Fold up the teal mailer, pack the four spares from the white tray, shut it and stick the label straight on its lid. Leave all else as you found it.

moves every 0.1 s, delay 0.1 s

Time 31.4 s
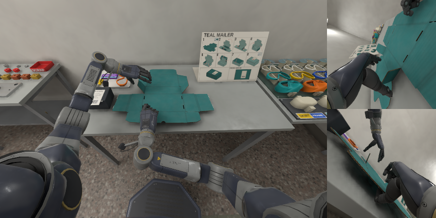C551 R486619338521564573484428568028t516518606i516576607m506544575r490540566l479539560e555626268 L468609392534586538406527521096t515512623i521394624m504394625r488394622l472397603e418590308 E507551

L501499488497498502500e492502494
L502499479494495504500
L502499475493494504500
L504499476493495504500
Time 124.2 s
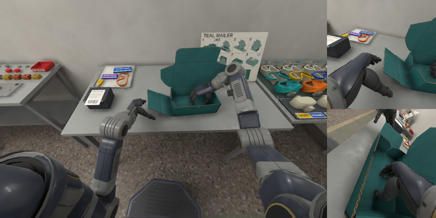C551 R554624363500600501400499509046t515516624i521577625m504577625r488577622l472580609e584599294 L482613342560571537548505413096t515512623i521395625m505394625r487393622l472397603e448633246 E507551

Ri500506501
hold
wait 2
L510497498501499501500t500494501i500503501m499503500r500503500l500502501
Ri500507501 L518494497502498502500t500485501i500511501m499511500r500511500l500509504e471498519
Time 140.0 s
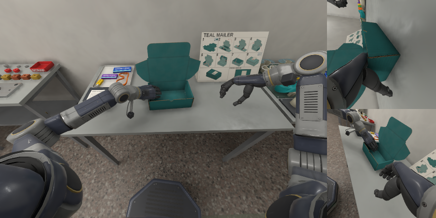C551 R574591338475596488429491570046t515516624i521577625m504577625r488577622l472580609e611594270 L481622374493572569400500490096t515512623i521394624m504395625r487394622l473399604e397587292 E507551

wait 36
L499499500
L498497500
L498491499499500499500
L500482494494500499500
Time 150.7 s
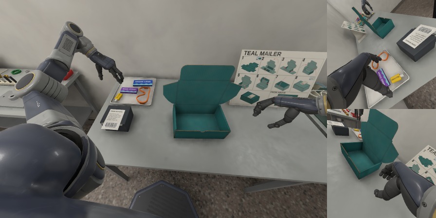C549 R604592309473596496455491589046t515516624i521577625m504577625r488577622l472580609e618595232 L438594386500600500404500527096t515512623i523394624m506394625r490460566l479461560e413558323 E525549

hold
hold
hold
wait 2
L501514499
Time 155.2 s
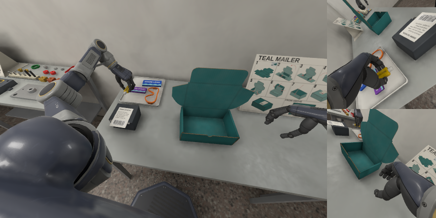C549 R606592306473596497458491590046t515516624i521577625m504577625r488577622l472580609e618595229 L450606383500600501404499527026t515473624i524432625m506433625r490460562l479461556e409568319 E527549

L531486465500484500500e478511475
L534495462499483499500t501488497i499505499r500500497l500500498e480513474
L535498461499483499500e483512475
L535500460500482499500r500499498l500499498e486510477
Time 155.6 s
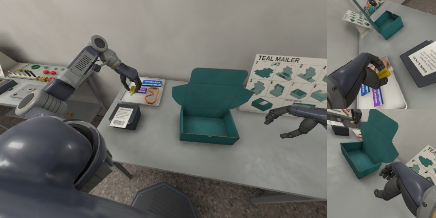C549 R606592306473596497458491590046t515516624i521577625m504577625r488577622l472580609e618595229 L464600368499600500400499503026t516474624i524433625m507433625r490460559l479461554e400572308 E527549

L534500460500482499500e488506480
L534500460500483499500e491501485
L534499460500483499500r499499499l500499499
L534499460499482500500
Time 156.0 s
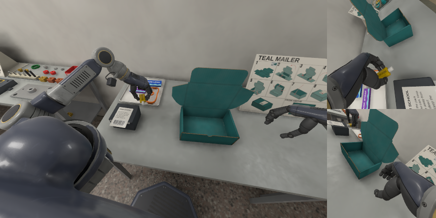C549 R606592306473596497458491590046t515516624i521577625m504577625r488577622l472580609e618595229 L479601351500600501403500476026t516473624i524433625m507433625r490459558l478460552e396573301 E527549

L534500461499482500500
L535500463500483499500r500499499l500499499e505483513
L536499466500482499500e512478525
L538500472499482499500e526477539
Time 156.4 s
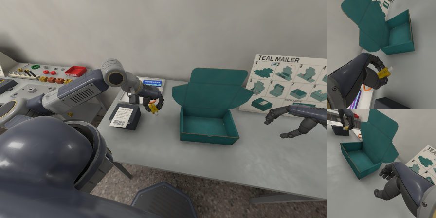C549 R606592306473596497458491590046t515516624i521577625m504577625r488577622l472580609e618595229 L494601335499600501413500451026t516473624i524433625m507433625r490458556l478458551e398566307 E527549

L541500480499482499500e541476549
L543499489499481499500
L544499494500481499500
L545499496500482500500
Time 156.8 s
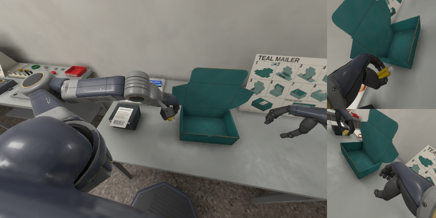C549 R606592306473596497458491590046t515516624i521577625m504577625r488577622l472580609e618595229 L512601327500600500429500429026t516473624i524433625m507433625r490458556l478458551e421556329 E527549

L546499497500482500500e576483532
L546499497500482499500e575486521
L545499496500482499500e573491512
L545499496500482500500e571495505
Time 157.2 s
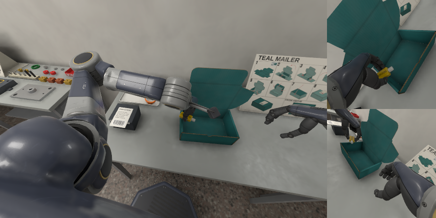C549 R606592306473596497458491590046t515516624i521577625m504577625r488577622l472580609e618595229 L533600326500600500451500413026t516473624i524433625m507433625r490458556l478458551e453550339 E527549

L545500497500482500500e568499498
L545500497500482499500e563500492
L546501496500483499500e559500487
L547506496500487500500e556505483
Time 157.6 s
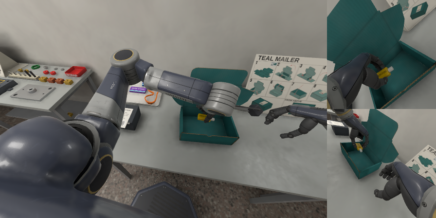C549 R606592306473596497458491590046t515516624i521577625m504577625r488577622l472580609e617595229 L553601325500600500478500403026t516473624i524433625m507433625r490458556l478458551e482549336 E527549

L543511496500491500500e547507482
L526508497501495499500e528507488
Le509504496
L498499500500500499500
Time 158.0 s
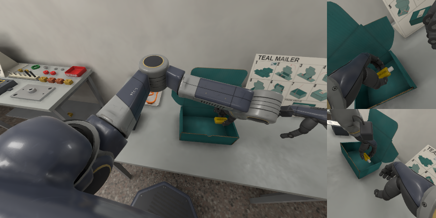C549 R606592306473596497458491590046t515516624i521577625m504577625r488577622l472580609e617595229 L568604324499600500490500401026t516473624i524433625m507433625r490458556l478458551e494551331 E527549

hold
L499502499
L500516499
L500531500e502514500
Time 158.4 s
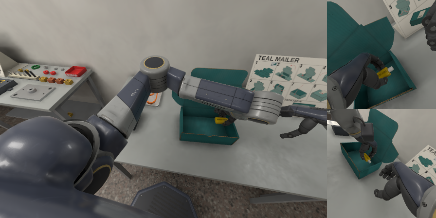C549 R606592306473596497458491590046t515516624i521577625m504577625r488577622l472580609e617595229 L568605324500600500490500401026t516473624i524433625m507433625r490458556l478458551e495553331 E527549

L499537500
L499536500
L499527500
L498516499
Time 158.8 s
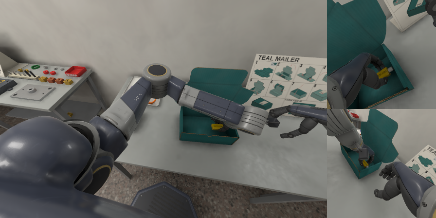C549 R606592306473596497458491590046t515516624i521577625m504577625r488577622l472580609e617595229 L568619324500600500490500401026t516473624i524433625m507433625r490458556l478458551e495559331 E527549

L499508499
L499505500
hold
hold
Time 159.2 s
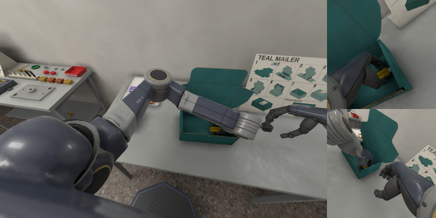C549 R606592306473596497458491590046t515516624i521577625m504577625r488577622l472580609e617595229 L568625324500600500490500401025t516473624i524433625m507433625r490458556l478458551e495563331 E527549

hold
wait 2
L498499500
hold
hold
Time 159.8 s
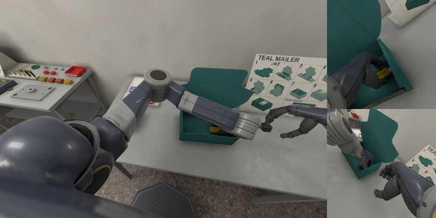C549 R606592306473596497458491590046t515516624i521577625m504577625r488577622l472580609e617595229 L568625324500600500490500401025t516473624i524433625m507433625r490458556l478458551e495563331 E527549

hold
Lt501494499i500503500m500503500
Lt501500500i500501500m500501500
Lt500502500i500499500m500499500
L498500499t500503500i500497500m500497500
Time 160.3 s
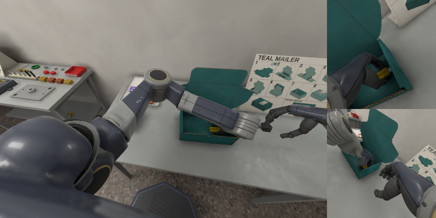C549 R606592306473596497458491590046t515516624i521577625m504577625r488577622l472580609e617595229 L568625324500600500490500401027t516474624i524432626m507433626r490458556l478458551e495562331 E527549

Lt500503500i500496500m500496500
Lt499507500i500492500m500492500r500501502l500501501
Lt499513500i500487500m500487500r500503503l501502505
Li500490500r500501506l500501503
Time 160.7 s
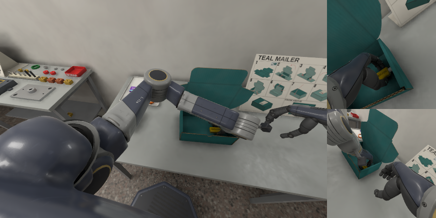C549 R606592306473596497458491590046t515516624i521577625m504577625r488577622l472580609e617595229 L568625324500600500490500401040t515481624i524425626m507426626r490459557l478459552e495563331 E527549

Lr500500504l501501505
Lr500501503l501501504
Lr500500502
Lr500500502l500501502
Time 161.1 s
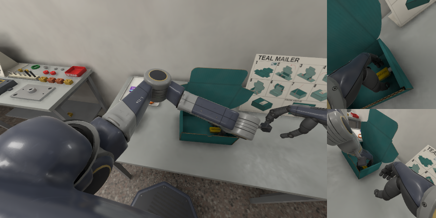C549 R606592306473596497458491590046t515516624i521577625m504577625r488577622l472580609e617595229 L568625324500600500490500401057t515490624i524417625m507417626r490460563l479461558e495563331 E527549

Lr500500502
Lr500500502l500500501
L499495500e500496500
L499488500r500499501e501490500
L499475499
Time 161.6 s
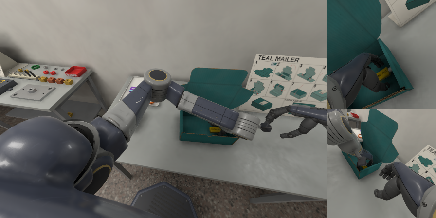C549 R606593306473596497458491590046t515516624i521577625m504577625r488577622l472580609e617595229 L568625324500600500490500401058t515490624i524417625m507417626r490460565l478461559e495562331 E527549

L499461499
L494453502
L483454505e484475506
L470464507e473478510
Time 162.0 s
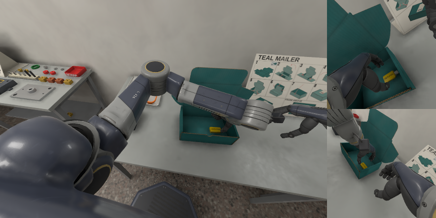C549 R606592306473596497458491590046t515516624i521577625m504577625r488577622l472580609e617595229 L566607325500600500490500401058t515490624i524417625m507417626r490460566l479461559e491551332 E527549

L457480505500501500500e462487513
L450492502e456483511
L448497501e454483508
L447499500e453490506
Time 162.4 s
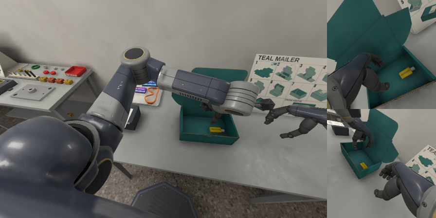C549 R606592306473596497458491590046t515516624i521577625m504577625r488577622l472580609e618595229 L548599327500600501489501401058t515490624i524417625m507417626r490460566l479461559e473544337 E527549

L447500500
L447500501
L448500501e445501497
L448500501500501501500e443500491
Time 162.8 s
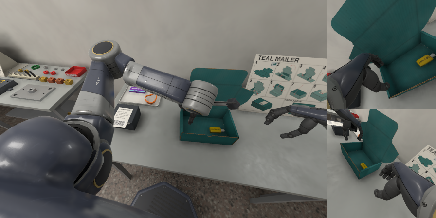C549 R606592306473596497458491590046t515516624i521577625m504577625r488577622l472580609e618595229 L527599327501600501489501401058t515490624i524417625m507417626r490460566l479461559e456544338 E527549

L448500502e439505486
L450500509e436514480
L454500519e435516472
L460501529e441515467
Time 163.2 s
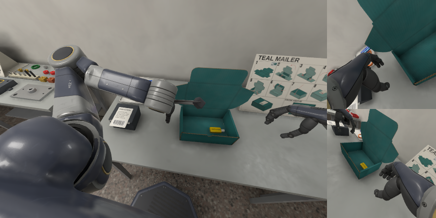C549 R606592306473596497458491590046t515516624i521577625m504577625r488577622l472580609e618595229 L502599331500600500488501401058t515490624i524417625m507417626r490460566l479461559e421548329 E527549

L467502538e452512467
L472502543500500500500e465510471
L475502545
L475502546
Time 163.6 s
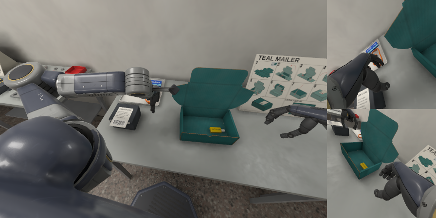C549 R606592306473596497458491590046t515516624i521577625m504577625r488577622l472580609e618595229 L488600348500600500488500401058t515490624i524417625m507417626r490460566l479461559e405553316 E527549

L475502545
L475502544501501500500e493507491
Re500500500 L475502544e496504495
L476502544e498504498
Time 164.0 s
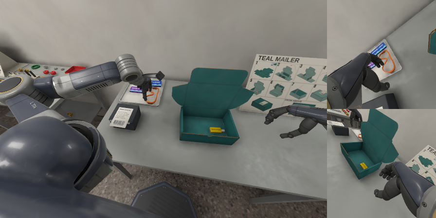C549 R606593306473596497458491590046t515516624i521577625m504577625r488577622l472580609e618596229 L477601369500600500487500401058t515490624i524417625m507417626r490460566l479461559e401557311 E527549

L476502545
L476501545
L476501544
L478506542e509504511
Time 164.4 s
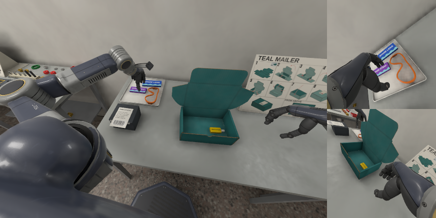C549 R606593306473596497458491590046t515516624i521577625m504577625r488577622l472580609e618595228 L468602387500600500487500401058t515490624i524417625m507417626r490460566l479461559e402559312 E527549

L480514537500501500500
L486516526
L494513511501500500500
L500508501
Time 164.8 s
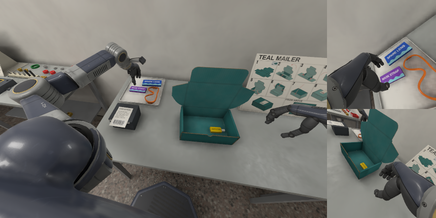C549 R606591306473596497458491590046t515516624i521577625m504577625r488577622l472580609e618595228 L459608403500600499486499401058t515490624i524417625m507417626r490460566l479461559e405563316 E527549

L500503498
hold
hold
hold
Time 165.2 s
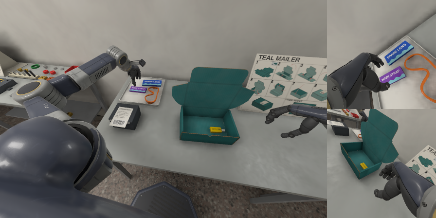C549 R606592306473596497458491590046t515516624i521577625m504577625r488577622l472580609e618595229 L459609403500600500486500401058t515490624i524417625m507417626r490460566l479461559e405563316 E527549

hold
L501499498
L502499498
hold
hold
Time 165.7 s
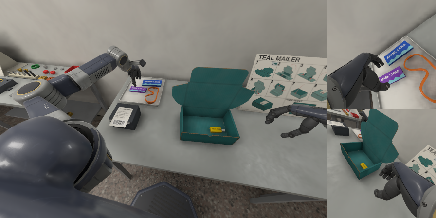C549 R606592306473596497458491590046t515516624i521577625m504577625r488577622l472580609e618595229 L459609403500600500486500401058t515490624i524417625m507417626r490460566l479461559e405563316 E527549

hold
L501520497
L502539495e501519498
L502534496e501515498
L501518498
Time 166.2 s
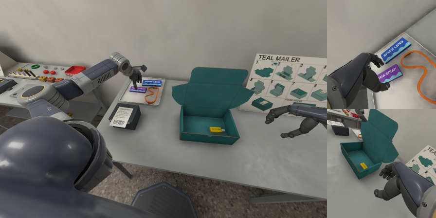C549 R606592306473596497458491590046t515516624i521577625m504577625r488577622l472580609e618595229 L460618402500600500486500401058t515490624i524417625m507417626r490460566l479461559e405568315 E527549

L500509498
L500505499
hold
hold
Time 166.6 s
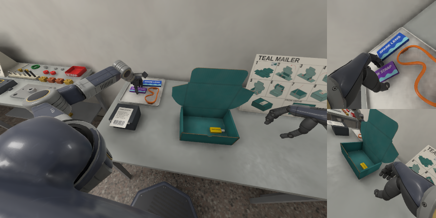C549 R606592306473596497458491590046t515516624i521577625m504577625r488577622l472580609e618595229 L460625402500600500486500401058t515490624i524417625m507417626r490460566l479461559e405571315 E527549

L500499499
hold
Lt500496500i500504500m500505500
Lt500488500i500512500m500512500
Lt500488500i500512500m500513500
Lt500489500i500512500m500512500
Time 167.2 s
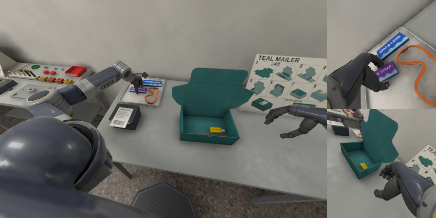C549 R606592306473596497458491590046t515516624i521577625m504577625r488577622l472580609e618595229 L460625402500600500486500401043t515483625i524425626m507425626r490460566l479461559e405571315 E527549

Lt500499500i499501500m500502499
Lt501493499i499501499m499502498r500500499l500500499
Lt501488498i499503499m499503498r500500497l501500497
Lt501487498m500505498
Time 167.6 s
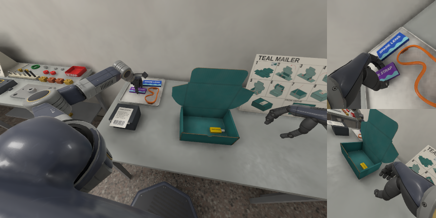C549 R606592306473596497458491590046t515516624i521577625m504577625r488577622l472580609e618595229 L460625402500600500486500401041t515483625i524427626m506427626r490460565l478461559e405571315 E527549

Lt501487498i500507499m500508498r500500497l501499497
Li499508499r500500497
L500498499l500500498
L500493499t500487498r500500497l500500498
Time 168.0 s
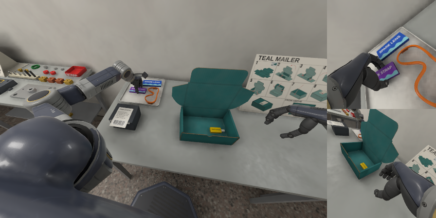C549 R606592306473596497458491590046t515516624i521577625m504577625r488577622l472580609e618595228 L460625402500600500486500401040t515482625i524427626m506427626r490460561l479460555e405571315 E527549

L501485498
L504470495r500499497l500499498
L508456491e499475503
L513453483e498473501
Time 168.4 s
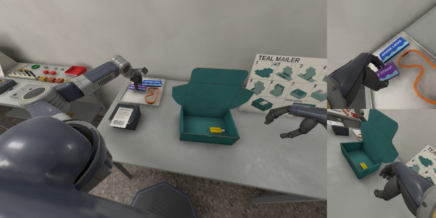C549 R606592306473596497458491590046t515516624i521577625m504577625r488577622l472580609e618595228 L462612400500600500486500401040t515482625i523428626m506427626r490459558l479459553e405565315 E527549

L516459474m500507498r499499499l500499499e497477499
L519474464e495485495
L522488457e495491494
L523496454r500499499l500500499e496493495
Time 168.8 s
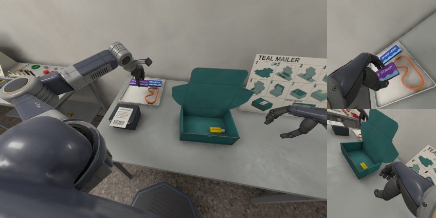C549 R606592306473596497458491590046t515516624i521577625m504577625r488577622l472580609e618595229 L471600385500600501486501401040t515482625i523428626m507427626r490458557l478458552e402557313 E527549

L523499452
L523500452499499500500
L524500453
L524500453e509492509
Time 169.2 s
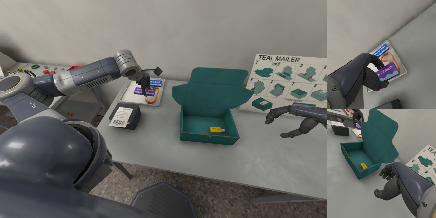C549 R606592306473596497458491590046t515516624i521577625m504577625r488577622l472580609e618595229 L481600365500600500487500401040t515482625i523428626m507427626r490457556l478458551e402556313 E527549

L523500452500500500500e510490511
L523500452e516492516
L524500453e523494522
L525500454e533493527
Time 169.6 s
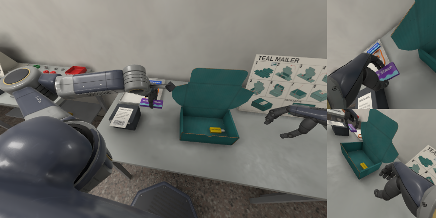C549 R606592306473596497458491590046t515516624i521577625m504577625r488577622l472580609e618595229 L491600344500600501487501401040t515482625i523428626m507427626r490457556l478458551e409552320 E527549

L528500457499499500500e543490532
L536499466e558488535
L544499476e566481531
L549500487e566478522
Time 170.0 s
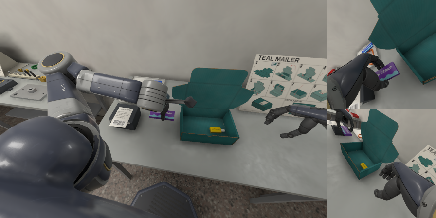C549 R606592306473596497458491590046t515516624i521577625m504577625r488577622l472580609e618595229 L507600328500600500488500401040t515482625i523428626m507427626r490457556l478458551e433546334 E527549

L551500495500499500500e563487515
L552500498e560497510
L552501499e556501505
L550506498e552505501
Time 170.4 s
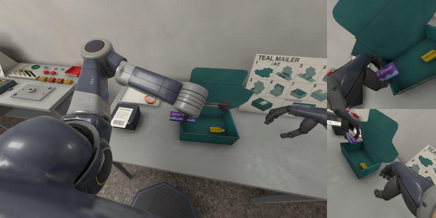C549 R606592306473596497458491590046t515516624i521577625m504577625r488577622l472580609e618595229 L527601327499600500489500401040t515482625i523428626m507427626r490457556l478458551e453542338 E527549

L545510497500499499500t499487498i500506499e547509498
L527507498e528507498
L508502499
hold
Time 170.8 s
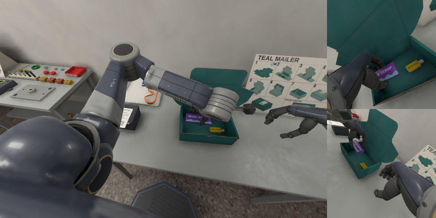C549 R606593306473596497458491590046t515516624i521577625m504577625r488577622l472580609e617595229 L543604327500600500490500400040t514482625i524428626m507427626r490457556l478458551e472545337 E527549

hold
hold
hold
hold
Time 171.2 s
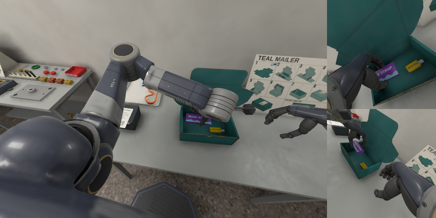C549 R606593306473596497458491590046t515516624i521577625m504577625r488577622l472580609e617595229 L543604326500600500490500401040t514482625i524428626m507427626r490457556l478458551e472545337 E527549

L498500500t502487498
hold
hold
hold
L499515500
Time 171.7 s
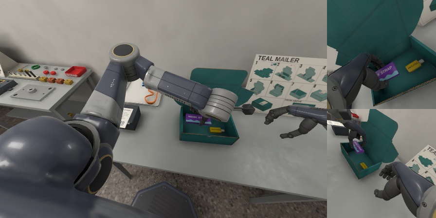C549 R606593306473596497458491590046t515516624i521577625m504577625r488577622l472580609e617595229 L543604327500600500490500401040t515482625i524428626m507427626r490457556l478458551e472545338 E527549

L499532500
L499538500e504520502
L499536500e504516501
L498527499e502512501
